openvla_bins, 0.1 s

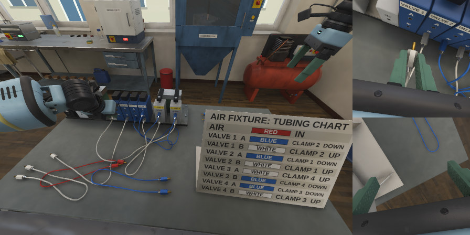R 408 -160 429, -16 66 73, 39 -64 66, 110. L -287 -9 568, -2 27 96, 100 -3 2, 15. Base. Head 5 44. Camera 1372, 0 -72 -69

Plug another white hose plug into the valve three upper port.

128 128 128 128 128 128 255 146 131 131 128 133 132 0 128 128 128 128 128
